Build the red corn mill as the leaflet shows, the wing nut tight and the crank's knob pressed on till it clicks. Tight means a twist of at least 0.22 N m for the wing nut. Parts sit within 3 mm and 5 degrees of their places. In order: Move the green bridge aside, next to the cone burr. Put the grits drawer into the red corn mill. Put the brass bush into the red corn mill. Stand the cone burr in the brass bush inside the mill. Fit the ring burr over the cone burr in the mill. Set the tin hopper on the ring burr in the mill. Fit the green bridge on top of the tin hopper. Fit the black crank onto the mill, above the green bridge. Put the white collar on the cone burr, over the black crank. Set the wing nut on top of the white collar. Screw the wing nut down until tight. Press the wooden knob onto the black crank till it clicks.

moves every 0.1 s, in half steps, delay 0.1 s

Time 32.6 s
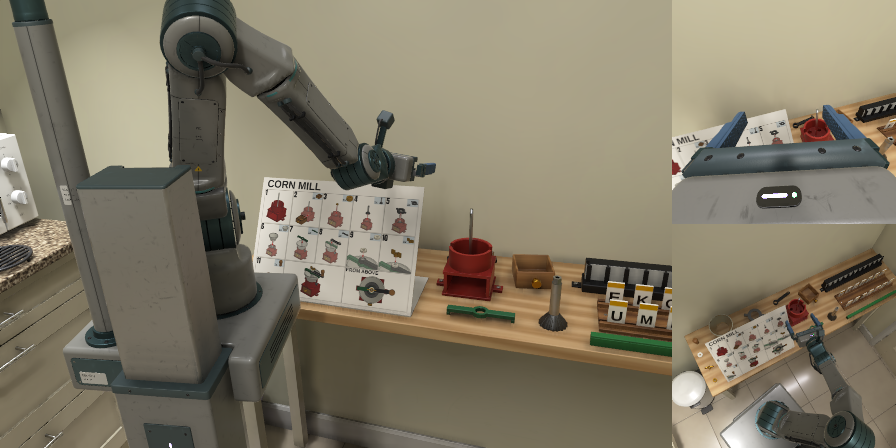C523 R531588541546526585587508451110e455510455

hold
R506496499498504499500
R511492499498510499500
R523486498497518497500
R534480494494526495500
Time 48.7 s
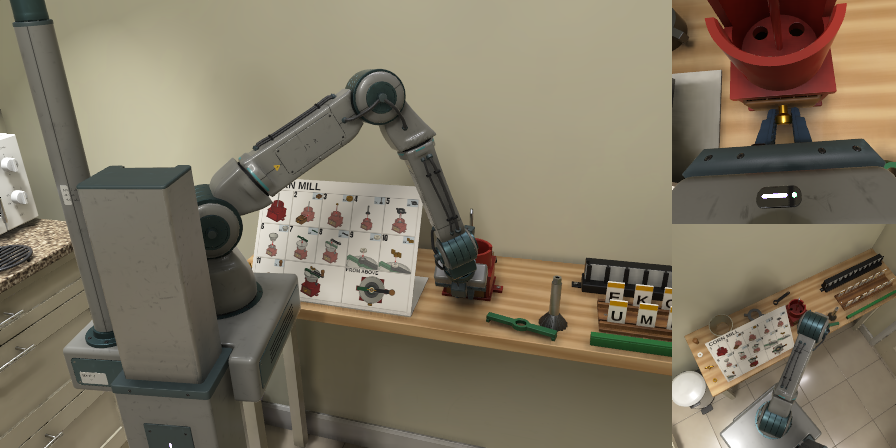C523 R566674550520581556594500466020e515548520

hold
hold
R500500500
R501500498500500500517
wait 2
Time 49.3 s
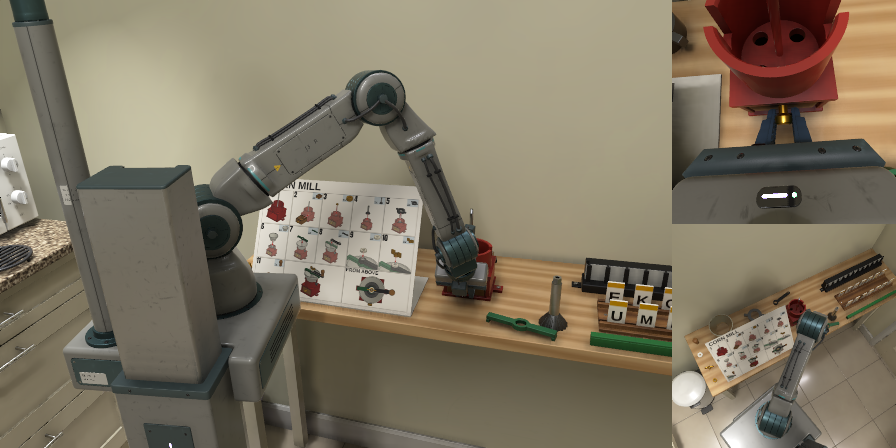C523 R566674551520581556594500466022e515549521

hold
R501498498
R498486490
R494468479
R490444471
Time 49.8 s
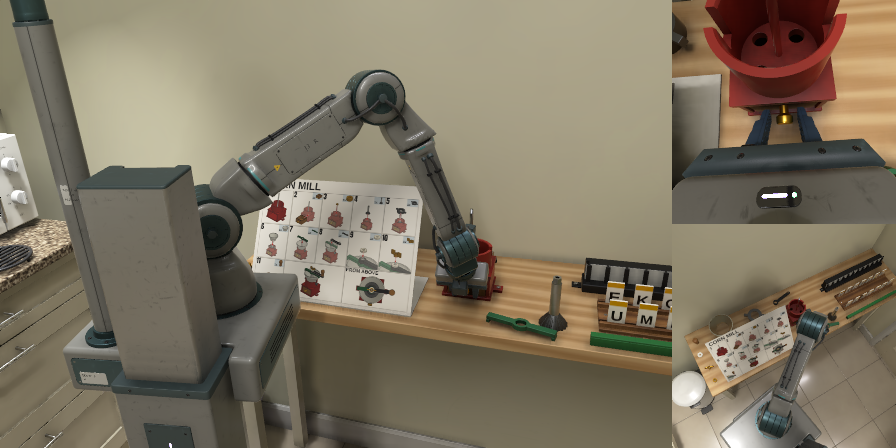C523 R566673550520581556594500467037e515548521

R490426471
R494408482
R498398493
R499392502
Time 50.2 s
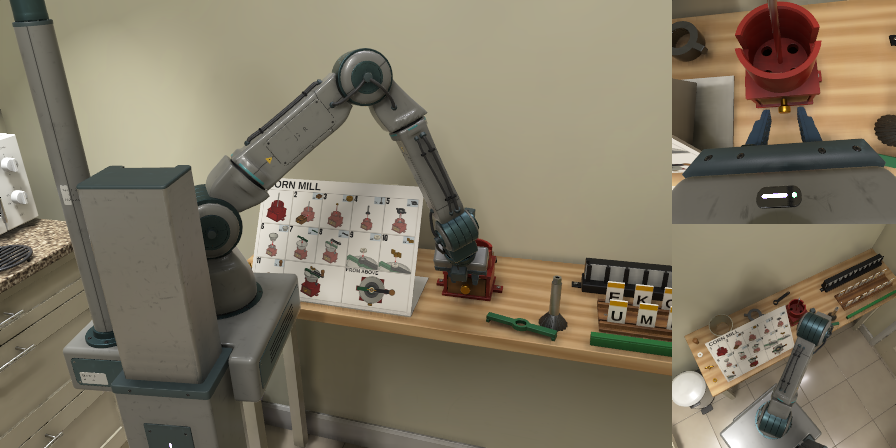C523 R565660545520581556594500466037e508537517

R499396502
R500416500
R500444500
R502472501
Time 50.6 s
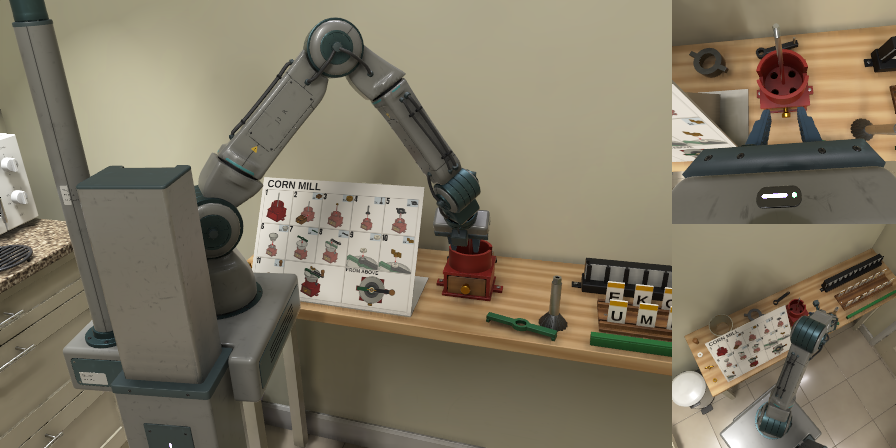C523 R564639545520581556594500466037e497525516

hold
hold
hold
B496500500
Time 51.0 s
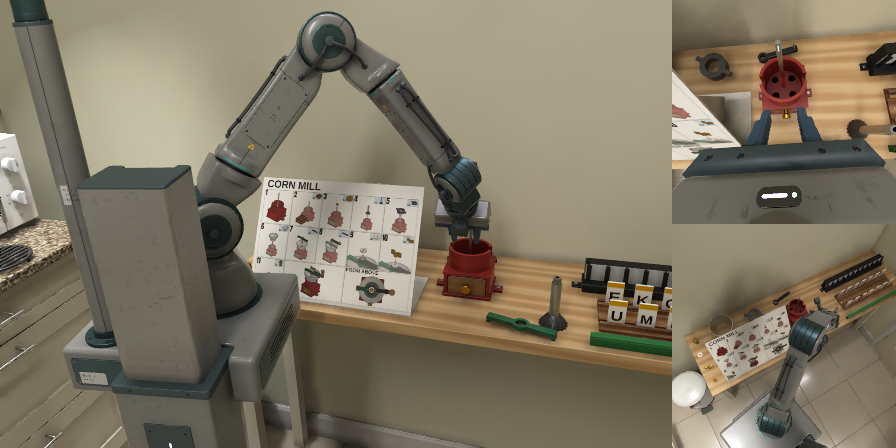C523 R565636545520581556594500466037e495523516

B486500500
B470500500
B455500500
B444500501
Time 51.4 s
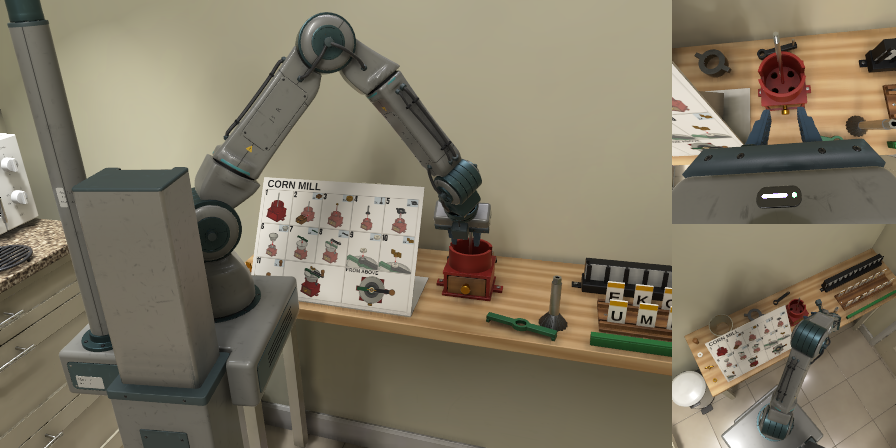C523 R564636540520581555594500466037e494523511

B438500501
B437500501
B442500501
B451500501
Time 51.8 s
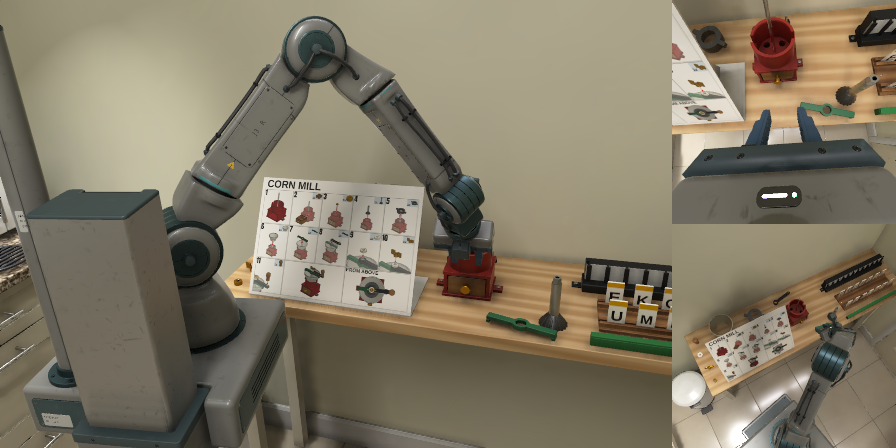C523 R559636516520581556594500466037e490523488

B464500501
B479500500
hold
hold
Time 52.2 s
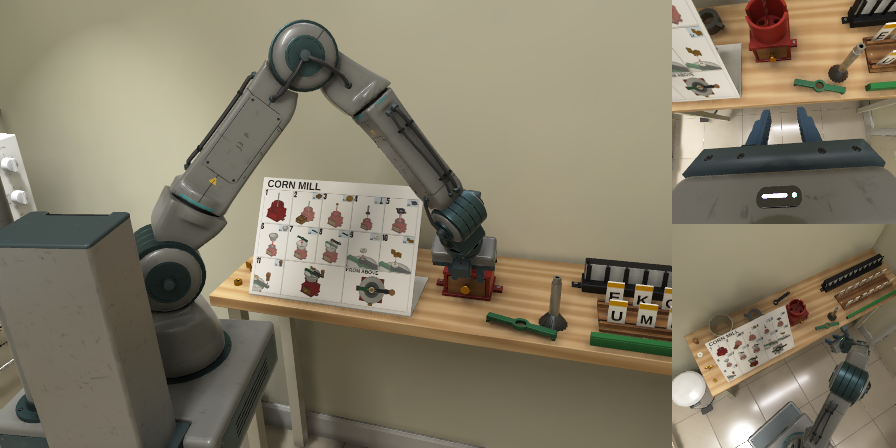C523 R557636500520581556594500467037e487523472

hold
hold
hold
hold
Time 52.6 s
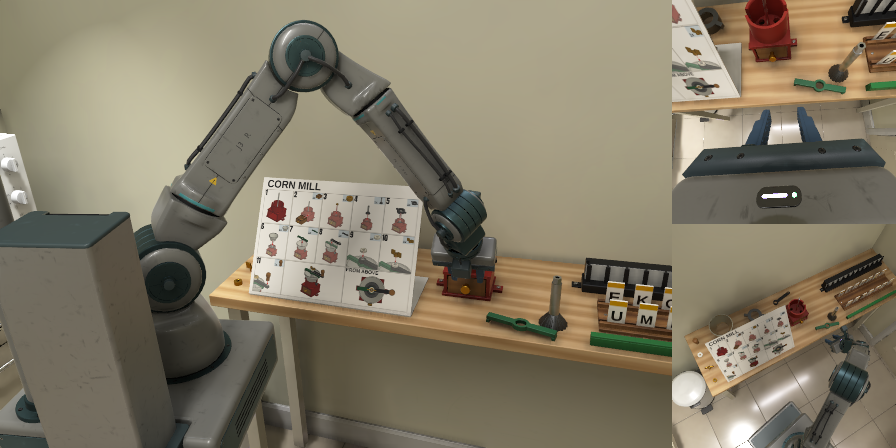C523 R557636501520581556594500467037e487523472

hold
R480502502496500502500
R458506507492500504500
R428508515485500506500
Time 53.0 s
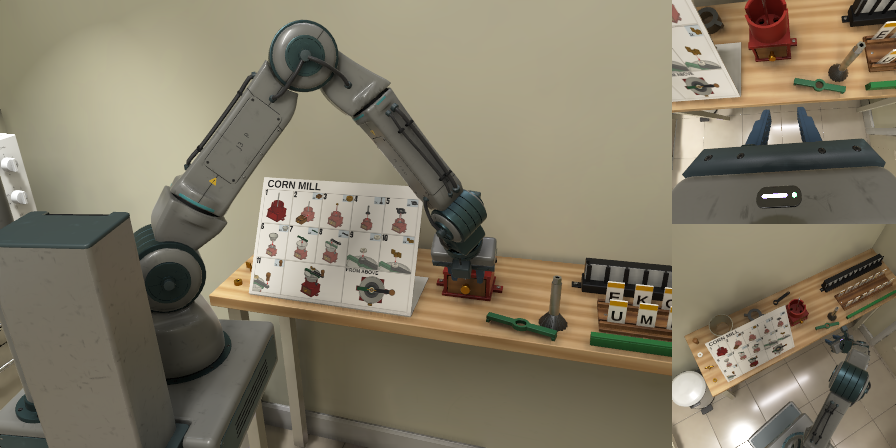C523 R556636501519581555594500466037e486523472

R407510519479500506500
R390512523478500508500
R383514528478500508500
R384514531481500507500
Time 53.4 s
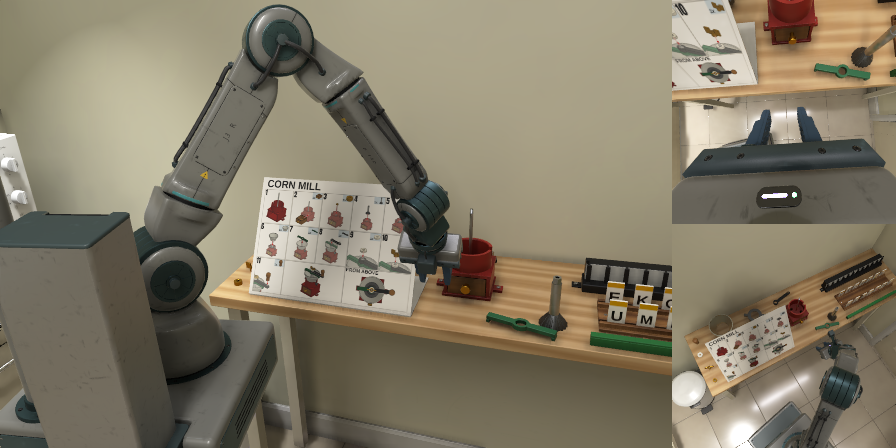C523 R538638505516588545594500466037e476517476

R384512534482500506500
R385510535484502507500
R386510538485502506506
R387512542485502506500
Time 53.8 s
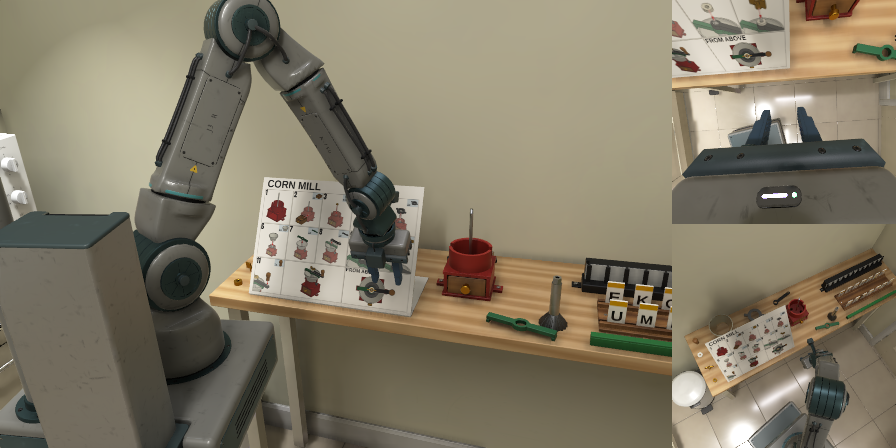C523 R515641512512594533594500466037e463511481

R388512545488500505500
R388510547491500505500
R389508549492502504500
R393508551492502504500
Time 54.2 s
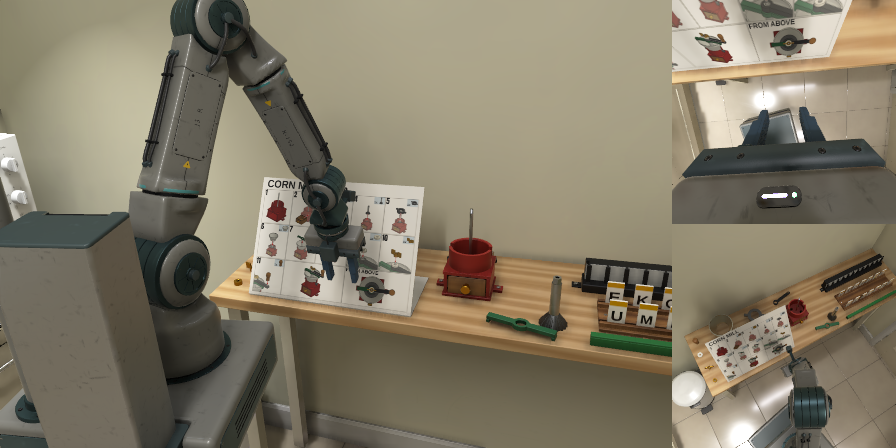C523 R496643519509596525594500465043e451509486

R393508554495502503500
R393508557496502502500
R393506560
R394508562499502502500
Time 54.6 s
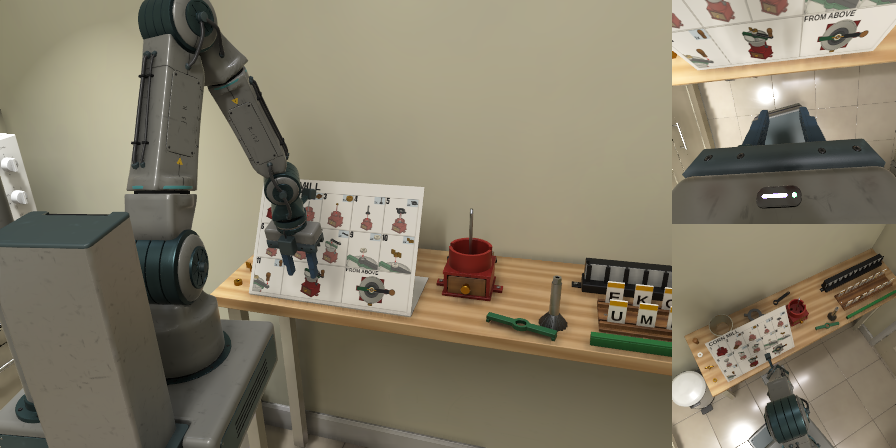C523 R474644530508598520593500464043e436509492

R397508565502504501500
R400510568503504500500
R401514569506504499500
R404520571507506498500
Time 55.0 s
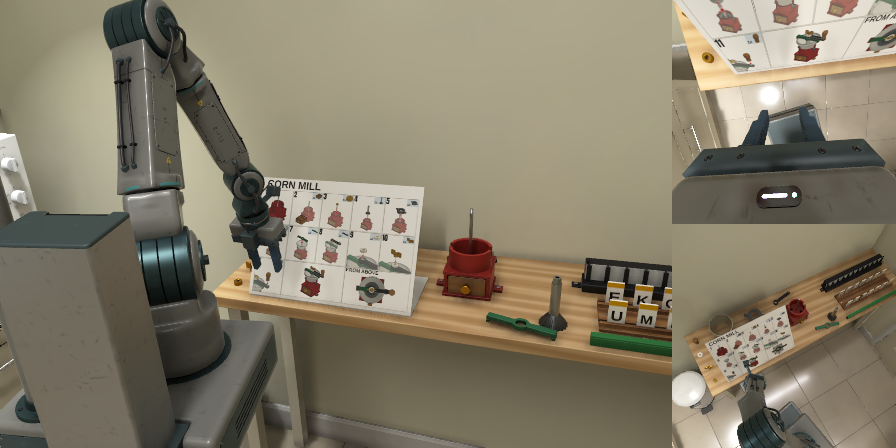C523 R451646544508598520592500461043e419513498

R409524575510508498500
R414530579512508495500
R424538582516510493500e414556535
R439550587522512489500e433562543
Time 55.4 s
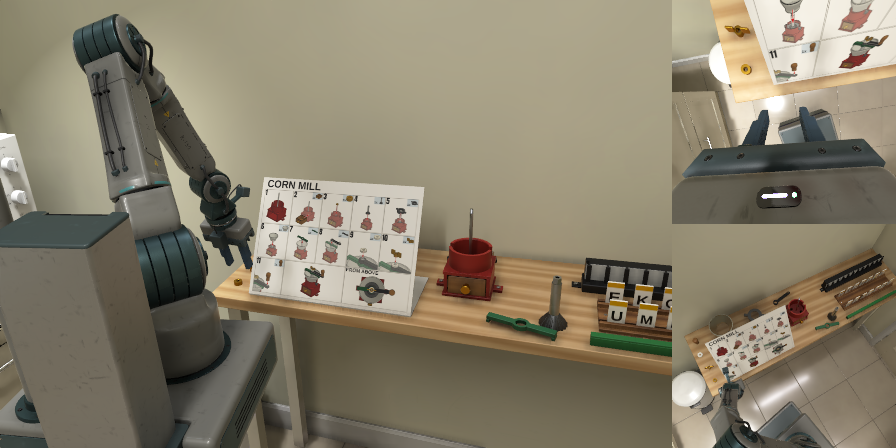C523 R433651560512596525590500457043e403520504

R454558587527516486500
R476562579528516485500e528552570
R494556570527516483500e548550571
R501542552523512488500e547544560
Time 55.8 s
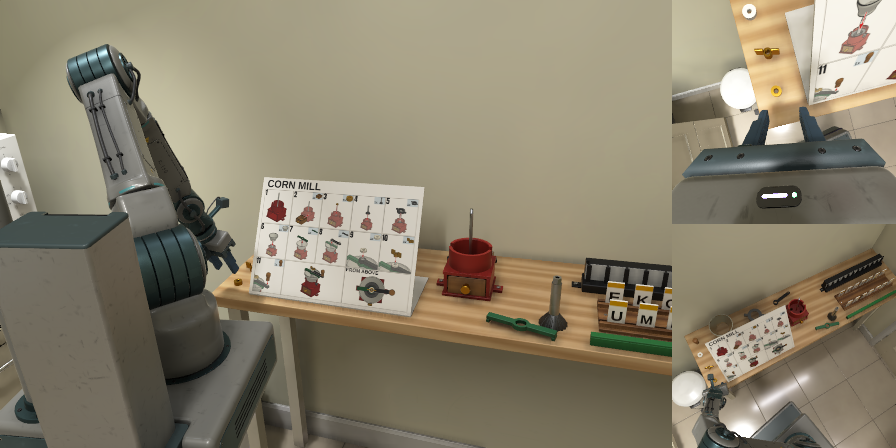C523 R423662577524589538585499448043e395532515

R506528534516510490500e529534540
R507512516e513518519
Re505508507
hold
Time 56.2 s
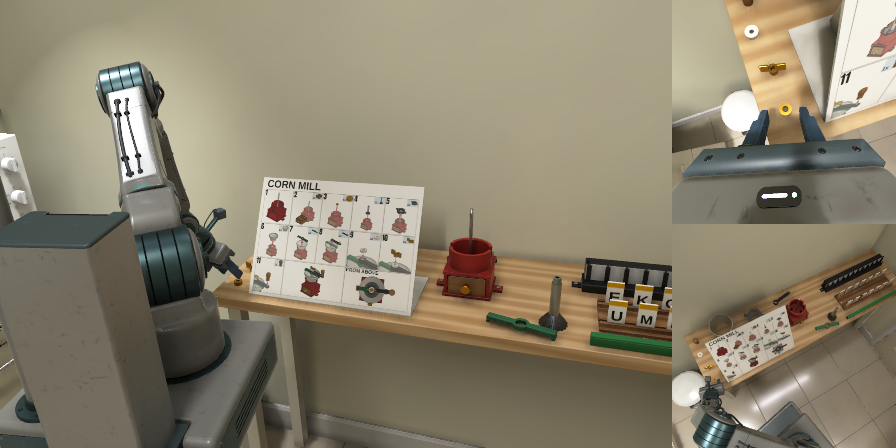C523 R424669585533582546582500442043e401540524

hold
hold
R509516508e520512517
R517530517e540524530
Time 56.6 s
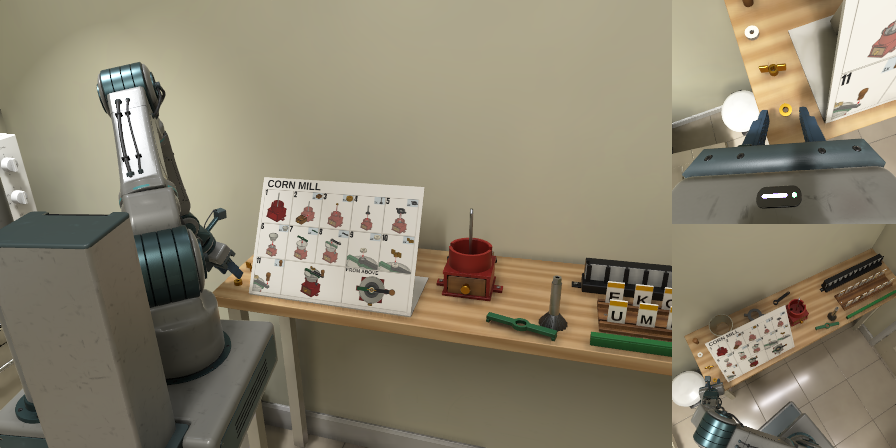C523 R424669585533582547582500442043e401540524

R520540519502500501500e547534537
R513536516e544532531
R505524507e527522520
R503510503500500500500e514508509
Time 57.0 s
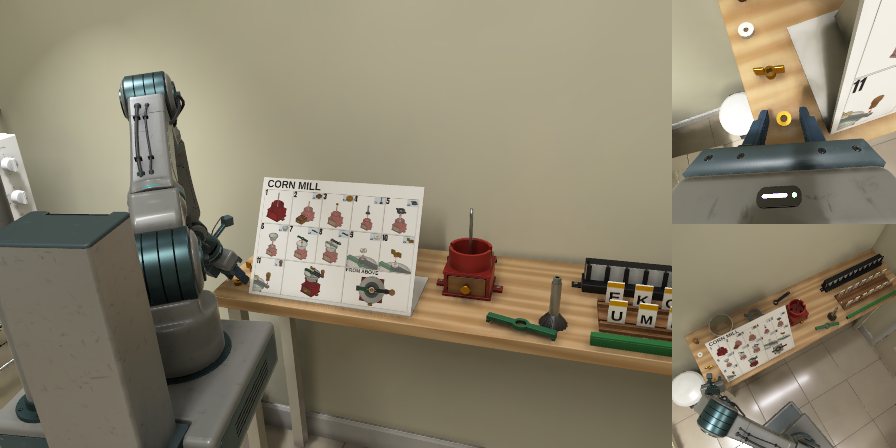C523 R427676588533582547582500442043e409545530

hold
hold
hold
R502502501500500500460
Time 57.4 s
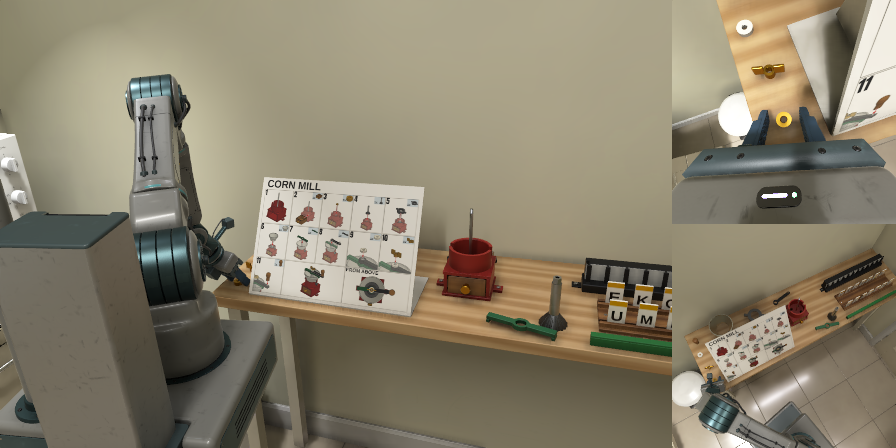C523 R427677588533582547582500442043e411546531

R502502501500500500460
R496502505502500501471
hold
hold
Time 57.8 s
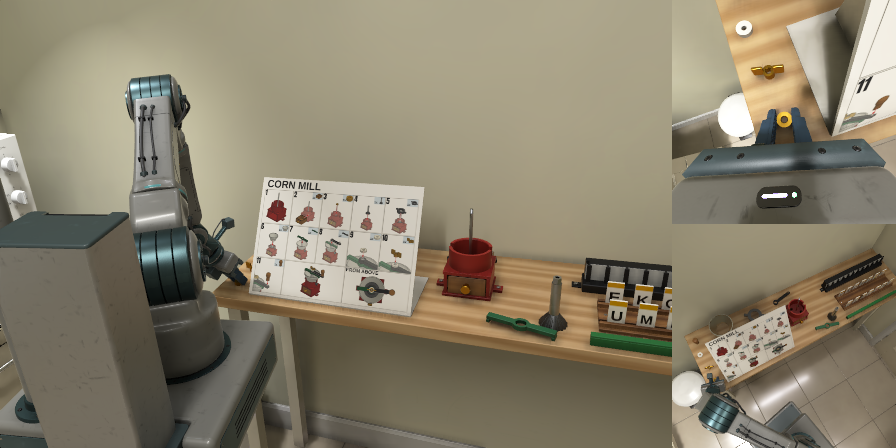C523 R428677588534582547582500442021e410546531

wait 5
R498484499
R495462496499498502500
R491430482
R488410464500496500500
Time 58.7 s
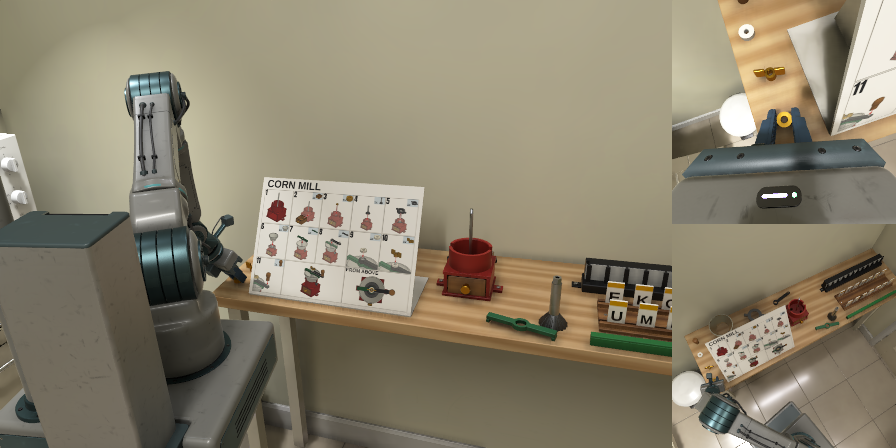C523 R427674588533582547582501442021e411544529

R494398454500496500500
R511398449498496499500
R534400450498494499500
R551408451500494500500
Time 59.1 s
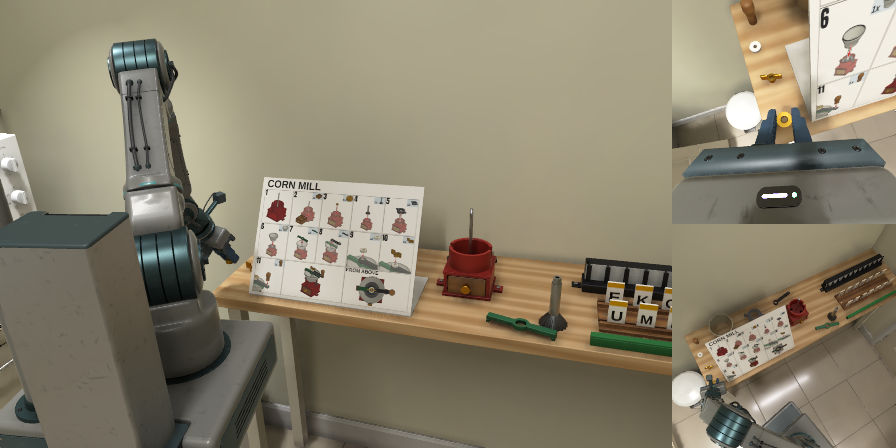C523 R426657581531582548583501444021e411527516

R573416456500494500500
R587426461500496500500
R596436465500494500500
R601446469500494500500
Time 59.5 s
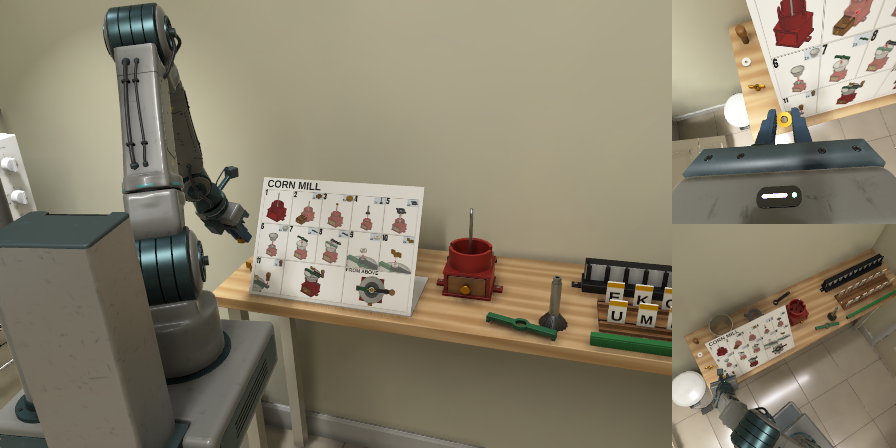C523 R439637571529582550586500448021e420513499

R605454473
R609458476500496500500
R613464477500496500500
R614468478500496500500
